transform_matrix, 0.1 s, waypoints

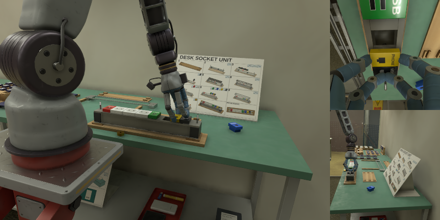R 626 -222 86, 0 -33 -94, 100 0 0, 42, tips 19 -28 146, 18 30 146, -18 5 146, -18 -5 146. Base. Camera -65 -368 322, 91 27 -30, 30 -95 4
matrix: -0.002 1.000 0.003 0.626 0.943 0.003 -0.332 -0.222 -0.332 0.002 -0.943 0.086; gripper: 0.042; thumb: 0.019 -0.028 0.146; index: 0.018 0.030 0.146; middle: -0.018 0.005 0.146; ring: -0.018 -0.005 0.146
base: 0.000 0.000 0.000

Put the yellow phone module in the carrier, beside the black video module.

matrix: 0.003 1.000 -0.003 0.626 0.947 -0.003 -0.321 -0.223 -0.321 -0.002 -0.947 0.085; gripper: 0.048; thumb: 0.019 -0.033 0.146; index: 0.018 0.034 0.146; middle: -0.018 0.010 0.146; ring: -0.018 -0.010 0.146
